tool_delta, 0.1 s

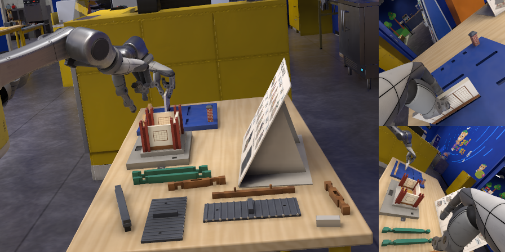R -163 297 1324, 15 96 23, 53 -27 81, 24, tips 14 23 134, 17 79 135, 7 47 80, -11 44 71. L -143 462 2118, 0 100 -1, -100 0 4, 0, tips 17 -42 134, 18 -59 135, 7 -47 74, -11 -44 66. Base. Camera 536, -3 27 96, 99 11 0

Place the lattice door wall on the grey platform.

R500500500t500499500i500500501m500500500r500500500 L500500486t503470486i505529485m500500497r500499498 B500500500
